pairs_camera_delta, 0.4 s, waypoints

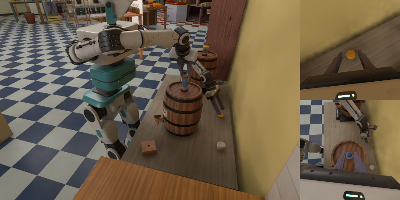R 193 -137 984, 24 52 82, 87 26 -42, 31. L 483 73 1248, 44 88 18, -61 44 -67, 64. Base. Camera 787, -1 -84 -54

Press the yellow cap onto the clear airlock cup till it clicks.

R: position x=-15 y=-3 z=-75 rotation rx=-0.5 ry=-0.7 rz=-3.5 grip=+33 | L: position x=+6 y=+25 z=+10 rotation rx=+0.0 ry=-0.5 rz=-0.2 grip=-33 | base forward=+0 left=+0 turn_left=+0.0
